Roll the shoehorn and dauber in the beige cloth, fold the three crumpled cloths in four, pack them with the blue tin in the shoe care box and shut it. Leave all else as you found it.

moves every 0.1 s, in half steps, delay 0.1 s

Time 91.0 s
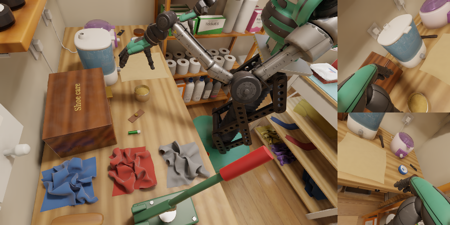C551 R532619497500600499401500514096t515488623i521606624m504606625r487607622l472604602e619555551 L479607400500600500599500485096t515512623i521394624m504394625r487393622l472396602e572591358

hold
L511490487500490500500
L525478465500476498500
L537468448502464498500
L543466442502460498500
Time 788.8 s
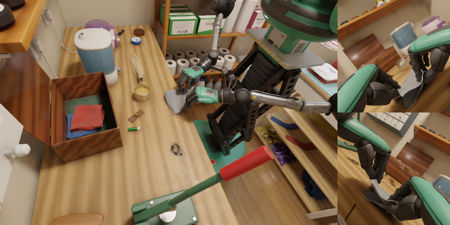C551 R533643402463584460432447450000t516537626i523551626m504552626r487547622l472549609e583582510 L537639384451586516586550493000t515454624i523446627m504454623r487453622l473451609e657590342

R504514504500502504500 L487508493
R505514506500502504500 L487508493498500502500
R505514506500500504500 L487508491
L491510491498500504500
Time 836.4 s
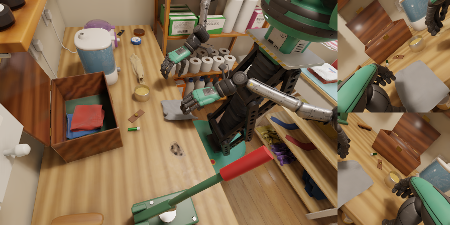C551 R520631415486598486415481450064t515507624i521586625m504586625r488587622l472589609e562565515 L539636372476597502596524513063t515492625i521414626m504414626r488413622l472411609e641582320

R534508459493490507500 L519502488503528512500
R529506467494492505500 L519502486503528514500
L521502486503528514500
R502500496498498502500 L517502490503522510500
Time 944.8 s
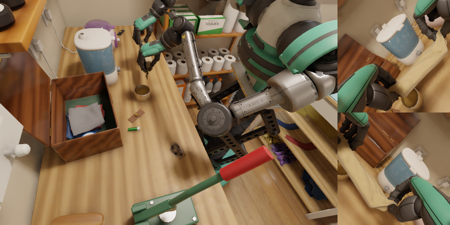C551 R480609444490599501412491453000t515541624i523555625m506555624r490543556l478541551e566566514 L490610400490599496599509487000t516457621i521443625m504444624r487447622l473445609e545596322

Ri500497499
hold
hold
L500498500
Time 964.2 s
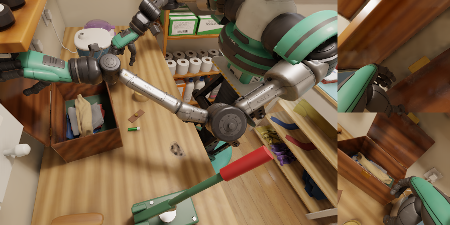C551 R464606399493600493410491457048t515516624i523578625m507578625r490540566l479539560e508575495 L414574327421555474552584517055t515488624i521418625m504418625r487417622l472415609e545588322

L479496492502500496500
hold
hold
L502500500
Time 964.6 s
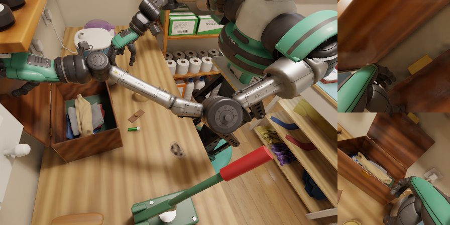C551 R464606399493600493410491457048t515516624i523578625m507578625r490540566l479539560e508575495 L411573326422557474554582518055t515488624i521418625m504418625r487417622l472415609e543585323

hold
L500506500502500498500
L500514502503500492500
L502518502503500490500
L504516502501500492500
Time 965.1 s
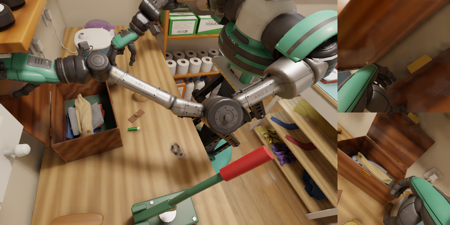C551 R464606399493600493410491457048t515516624i523578625m507578625r490540566l479539560e508575495 L411575326424560475557580519055t515488624i521418625m504418625r487417622l472415609e543585323

L504514500501500494500
L502512500501500494500
L508508501502500496500t500497500i500501500m500501500r500502500l500502500
L519500508t501492500i500504500m500502500e511506485
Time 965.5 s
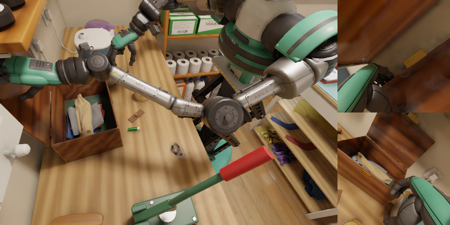C551 R464606399493600493410491457048t515516624i523578625m507578625r490540566l479539560e508575495 L412578326427564476561577520055t515488624i521418625m504418625r487417622l472416609e543586323

L527494511t500497500i500501500m500501500r500504500l500499500
L529492511t500501500i500501500m500501500r500501500l500501500
L531494511t500501500m500501500r500504500l501500500
L535494513498500502500t500495500i500503500m500502500r500505500
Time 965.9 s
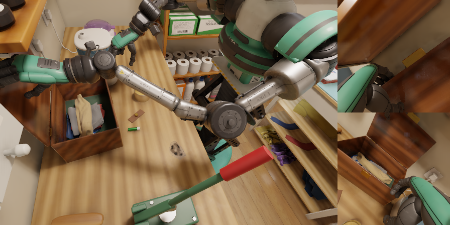C551 R464606399493600493410491457048t515516624i523578625m507578625r490540566l479539560e508575495 L417578328427564476561577520050t515485624i521419625m504419625r487420622l472416609e546588319

L540496516498500504500t501488498i500507499m500503499
L540496516499500506500t501483497i500510499m500504499r500501500l500501500
L540500518t501488498m500504499r500503500
L542504516498500504500t500490498i500507499m500505499
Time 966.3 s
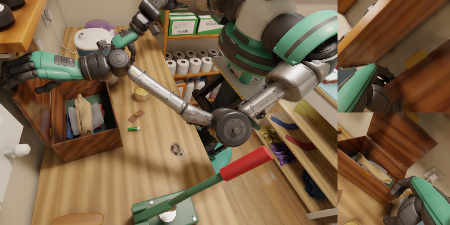C551 R464606399493600493410491457048t515516624i523578625m507578625r490540566l479539560e508575495 L424577331425562475558579520031t516471622i521427625m504423625r487424622l473417609e551593317

L544508518498500504500t500492499i500506499m500506500
L544508518499500506500t500495499i500505499m500505500e531522487
L534506515498500504500t499514503i500496501m500501501l500508500
L517502508
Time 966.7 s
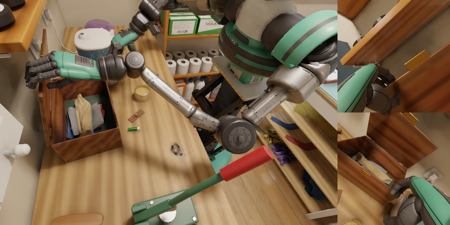C551 R464606399493600493410491457048t515516624i523578625m507578625r490540566l479539560e508574495 L433578335423559475556581519017t516463621i521434624m504429624r487427622l473417609e557598315

L504502502l500506500
hold
hold
L509502511500504500500
